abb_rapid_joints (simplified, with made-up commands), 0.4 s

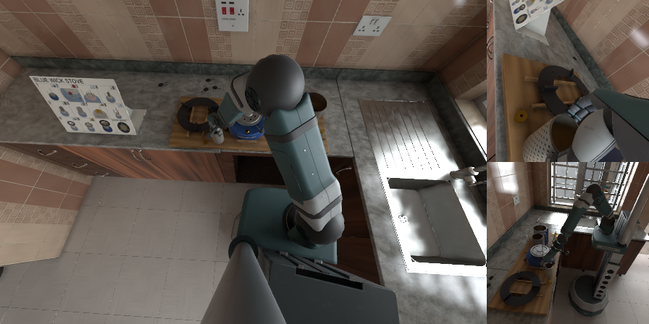R joints -47 40 111 -8 0, 437 421 124, 0 0 -100, 69 72 0, 53, tips 15 10 124, 24 78 126, 6 78 125. Torso joints 784. Base. Head 12 67. Camera -3 185 831, 38 8 -92, 20 -98 0
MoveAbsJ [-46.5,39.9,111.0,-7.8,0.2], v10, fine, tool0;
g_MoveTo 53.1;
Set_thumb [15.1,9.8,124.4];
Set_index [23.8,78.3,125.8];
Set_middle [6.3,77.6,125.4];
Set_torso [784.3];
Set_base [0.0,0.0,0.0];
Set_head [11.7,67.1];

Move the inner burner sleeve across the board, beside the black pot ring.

MoveAbsJ [-46.6,41.1,110.4,-8.4,0.2], v20, fine, tool0;
g_MoveTo 39.3;
Set_thumb [15.8,9.8,124.4];
Set_index [23.8,77.2,125.8];
Set_middle [6.3,76.6,125.4];
